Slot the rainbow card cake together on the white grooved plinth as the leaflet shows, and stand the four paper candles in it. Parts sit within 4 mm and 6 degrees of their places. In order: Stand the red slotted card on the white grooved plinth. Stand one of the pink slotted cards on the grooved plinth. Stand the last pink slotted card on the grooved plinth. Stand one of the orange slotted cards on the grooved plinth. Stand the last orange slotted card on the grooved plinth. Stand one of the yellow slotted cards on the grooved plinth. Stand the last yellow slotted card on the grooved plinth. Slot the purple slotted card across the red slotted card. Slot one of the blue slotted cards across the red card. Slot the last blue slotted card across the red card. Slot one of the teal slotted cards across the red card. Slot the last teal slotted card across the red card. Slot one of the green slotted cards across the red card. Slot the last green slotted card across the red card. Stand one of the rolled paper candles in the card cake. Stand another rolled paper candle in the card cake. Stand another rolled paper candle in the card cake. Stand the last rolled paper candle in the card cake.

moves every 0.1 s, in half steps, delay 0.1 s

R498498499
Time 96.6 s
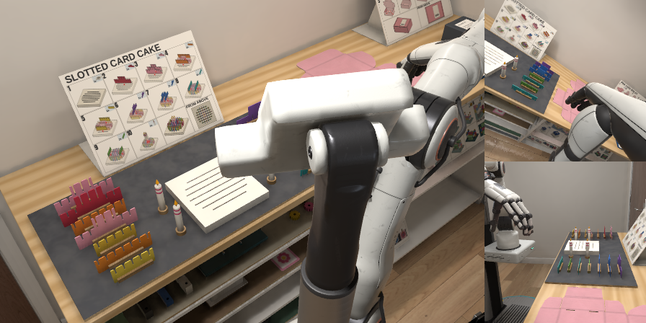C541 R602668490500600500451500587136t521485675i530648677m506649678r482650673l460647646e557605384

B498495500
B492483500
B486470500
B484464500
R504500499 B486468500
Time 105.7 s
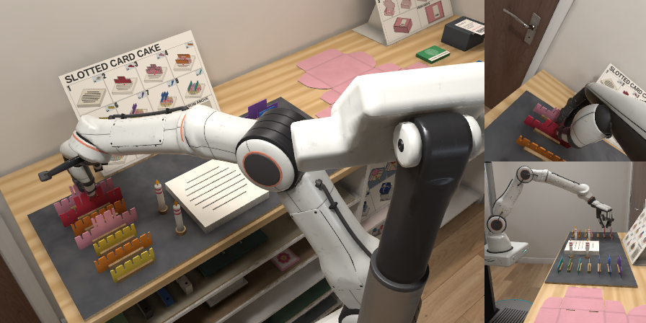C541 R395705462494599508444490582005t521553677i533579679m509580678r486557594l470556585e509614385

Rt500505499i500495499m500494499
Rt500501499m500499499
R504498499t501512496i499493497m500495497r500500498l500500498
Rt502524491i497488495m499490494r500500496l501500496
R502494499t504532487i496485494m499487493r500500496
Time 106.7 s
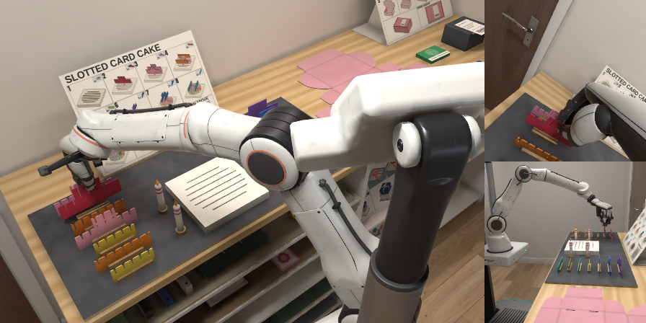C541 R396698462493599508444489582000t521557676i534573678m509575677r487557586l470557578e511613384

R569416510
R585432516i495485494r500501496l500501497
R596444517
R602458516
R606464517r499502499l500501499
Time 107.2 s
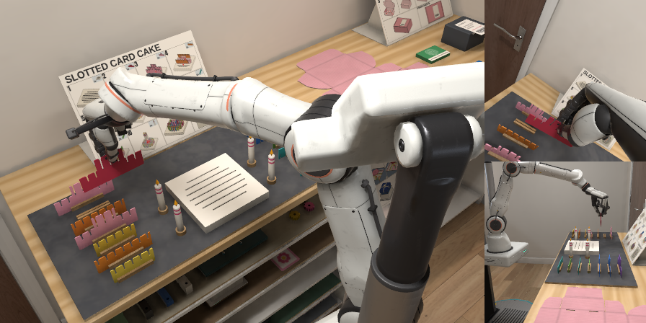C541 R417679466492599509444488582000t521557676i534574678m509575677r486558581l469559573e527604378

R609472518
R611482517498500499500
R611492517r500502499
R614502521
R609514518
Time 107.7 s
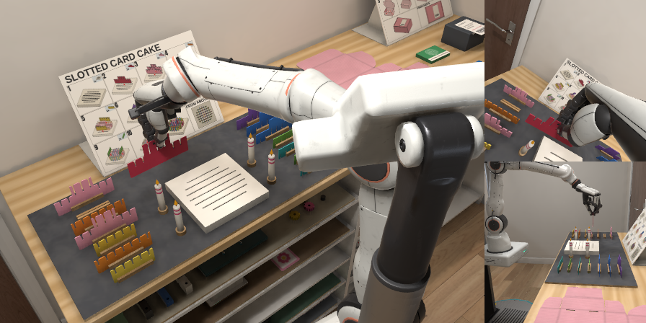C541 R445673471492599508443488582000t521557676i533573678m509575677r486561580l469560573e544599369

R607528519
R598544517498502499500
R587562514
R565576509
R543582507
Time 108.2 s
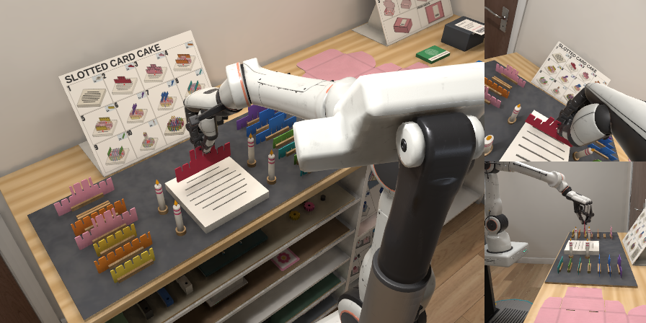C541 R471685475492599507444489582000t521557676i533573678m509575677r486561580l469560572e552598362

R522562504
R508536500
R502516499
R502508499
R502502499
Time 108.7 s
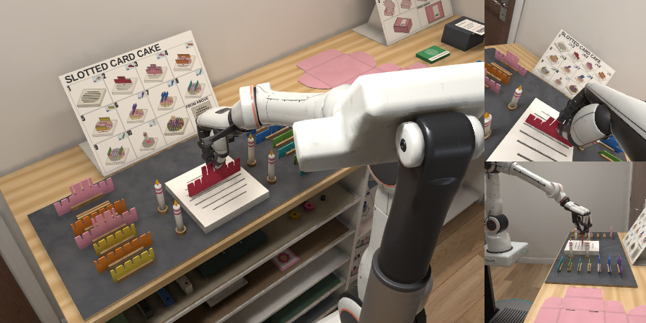C541 R475697476492599507444490582000t521557676i533573678m509575677r486561580l469560572e551599364

hold
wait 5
R500500500
hold
hold
hold
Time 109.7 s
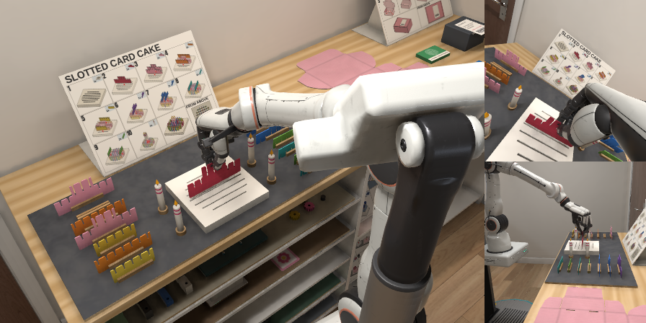C541 R475698476493599507444490582000t521557676i533573678m509575677r486561580l469560572e551599365

R501502498501500502500
R501506498499500504500
R504508499499500504500
R504506499499502504500
R504506499
R502506499
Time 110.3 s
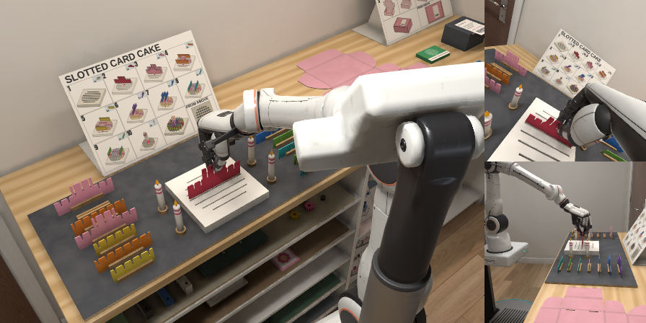C541 R475699476490599507445489583000t521557676i533573678m509575677r486561580l469560572e551599365

R502504501498500501500
R504502501499500502500
R504502501
R504502499502500499500
R502502499501500498500
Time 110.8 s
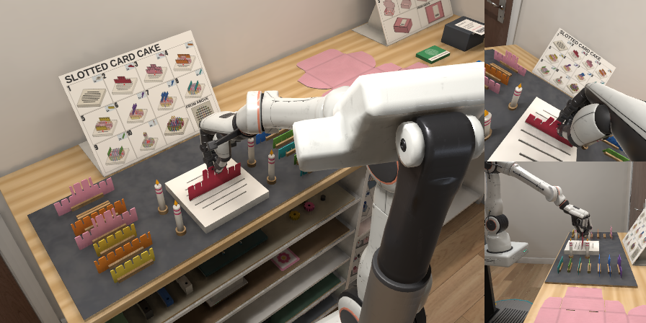C541 R475701476488599506445489583000t521557676i533573678m509575677r486561580l469560572e551599365

R498502499503500497500
R497502497
R499504496501500498500
R499504498
R499504498
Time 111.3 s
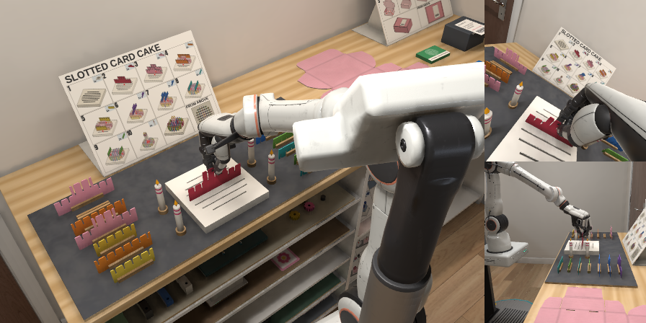C541 R475702476491599508445488583000t521557676i533573678m509575677r486561580l469560572e550599365

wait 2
Rt505530487i496484493m499488494
hold
Rt504523491i497488495m499491496
R500500500t501508498i499496499m499497499
Rt500499500i500501500m500501500
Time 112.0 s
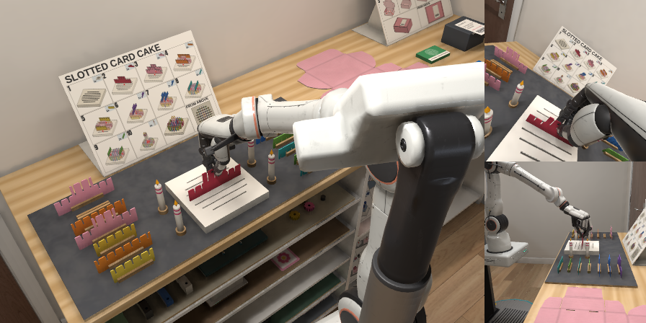C541 R475703476491599508445488583000t522557676i534574678m509575678r486561580l469560572e550599366

Rt500499500i500501500
Rt500499500i500502500m500502500
R501496498t500498500i499502500m500502500
R501488498t500495500i500507500m500506500r500499502l500499502
R502470499t500491500i500512501m500508500r500500505l500500504
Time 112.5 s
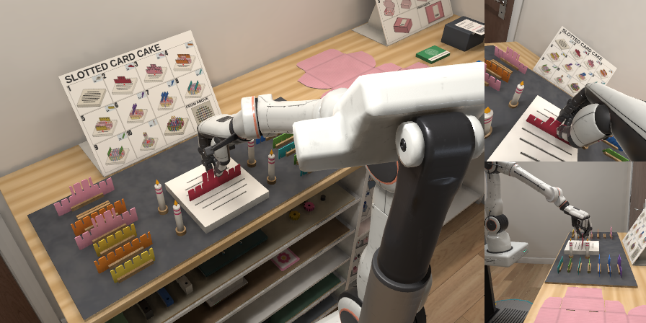C541 R475702476491599508445489583002t521554677i533577679m509578678r486561580l469560572e550599366

R495454497t500494500i500508500m500506500r500498505l500498505
R474452487t500497500r500495506l501497508
R449462472r500497506
R427474462499498498500i500500499r500498505l501500504
R416480457l501500502
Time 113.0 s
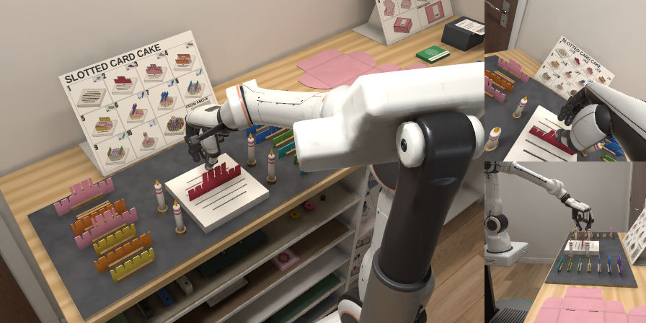C541 R469693473491599508445488583017t521547677i533586679m509585678r486556588l469556581e552598363

R411488454r500500503l501500502
R409494454500500500500r500500503
R409498454l501499502
R410502452500498500500r500501502
R410506452
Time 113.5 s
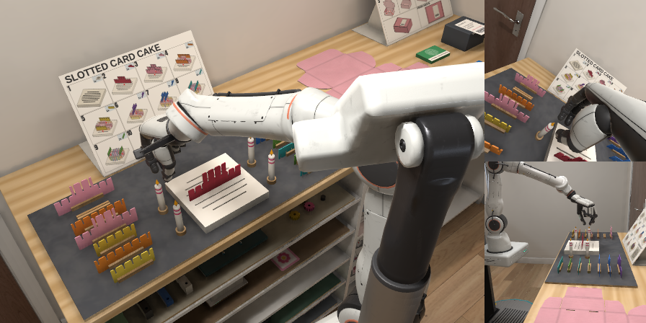C541 R442690459493599508444489582017t521547677i533586678m509585678r486556593l470556585e546599366

R411508456
R409512454
R411518454500500500500
R422526459
R435530466
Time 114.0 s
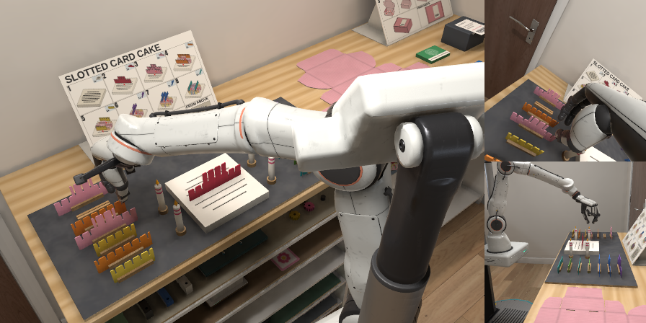C541 R417694447494599508444490582017t521547677i533586678m509585678r486557594l470555585e533601372

R461526480
R485518492
R499512496
R501506498
hold
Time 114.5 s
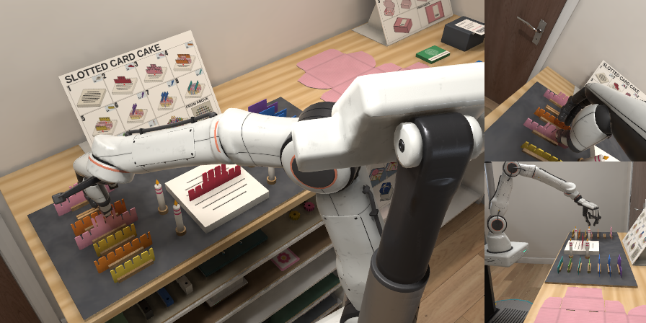C541 R409700443494599508444490582017t521547677i533586678m509585678r486557594l470555585e525604373

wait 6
R504498501
hold
hold
hold
R502508499t500505500i500496500m500495500
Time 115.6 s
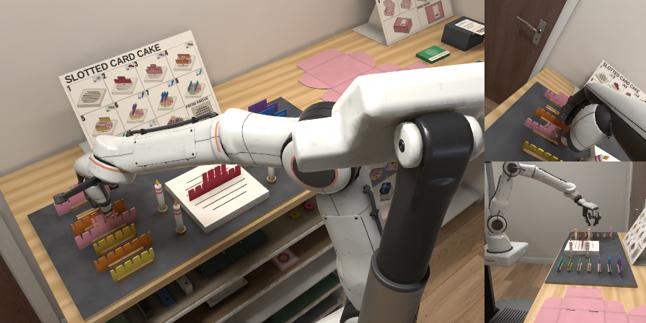C541 R409700443493599508444490582017t521547677i533586678m509585678r486557594l470555585e525604373

R502518501
R502524501t500505500i500496500m500495500
R504522499t500505500i500496500m500495500
R504514499t500504500i500496500m500495500
Rt500505500i500495500m500495500
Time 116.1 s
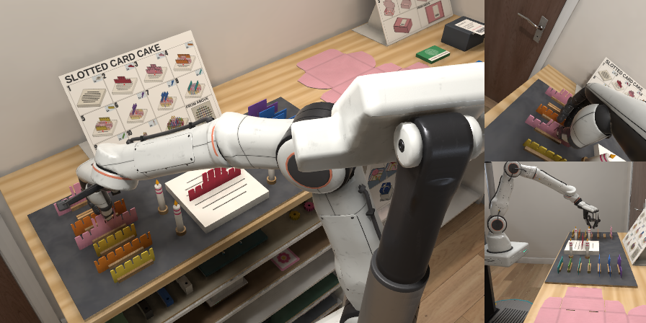C541 R409706443494599508444490582004t521554677i533580678m509578678r486557594l470555585e523605374

Rt500505500i500495500m500496500
Rt500500499i500495500m500500499
Rt501511496i499497498m499494497r500500498l500501498
R502496499t502522491i498492496m499489494r500500496l500500496
R502484499t504532487i497489494m498485492r500500496l501500496
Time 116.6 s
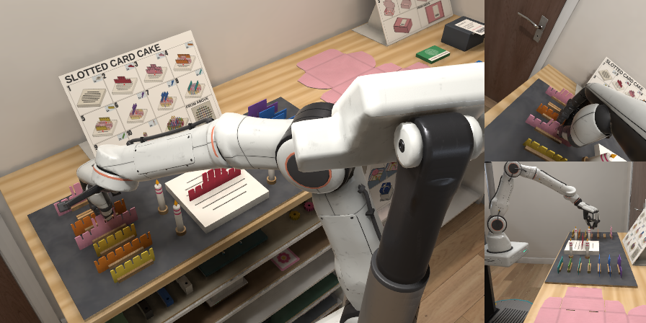C541 R409706443493599508444490582000t521556676i533575678m509576678r486557593l470556584e523605374

R502466499t504530488r500500496l501501496
R504436499r500500496l501501496
R506414500t504528488i497488495r500500496
R518398505r500501496l500501497
R535400513r500501496l500501497
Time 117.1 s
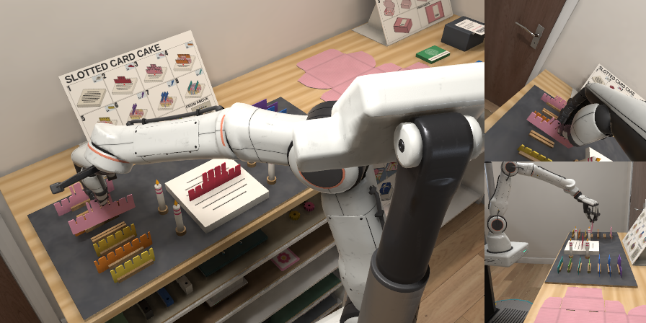C541 R410691443493599508444489582000t521558676i533576677m507575677r486557586l470556578e527603373

R558414522
R574430529501500502500i498487495r499501496l500501497
R591448537
R600464539
R602482539498500501500t503527488r500502498l500501498
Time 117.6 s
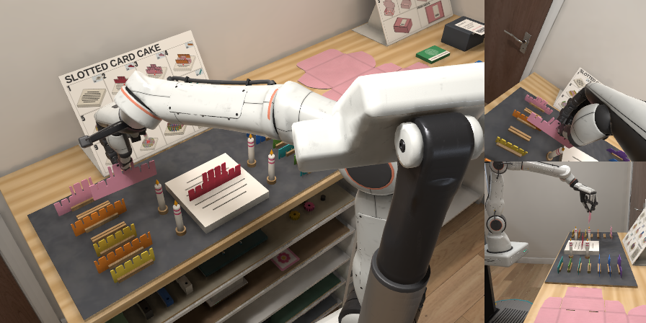C541 R428672451492599509444488582000t521558676i533576677m507575677r486558581l469558574e542599367

R602494540
R602508540
R600518539500502500500
R600528539501502502500
R597536538
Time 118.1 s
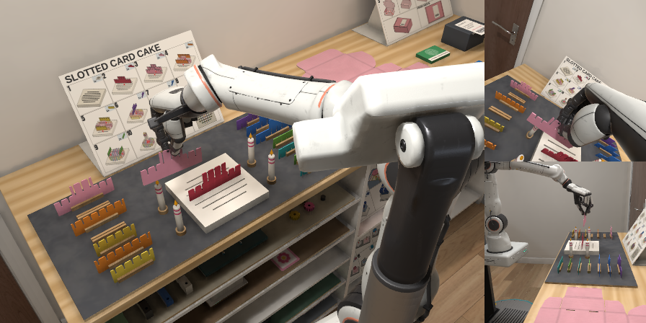C541 R455673462490599508444488582000t521558676i533576677m507575677r486560579l469559572e554598359

R592550535
R581560532500500500500
R565574526
R546576518
R525560510
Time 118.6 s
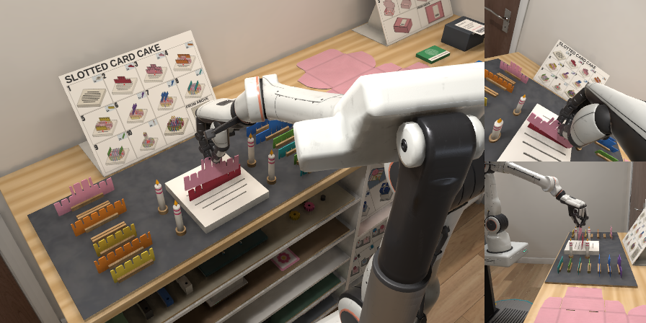C541 R476689471489599508444487582000t521558676i533576677m507575677r486560579l469559572e556599356

R511534503
R504516499
R502508499
hold
hold
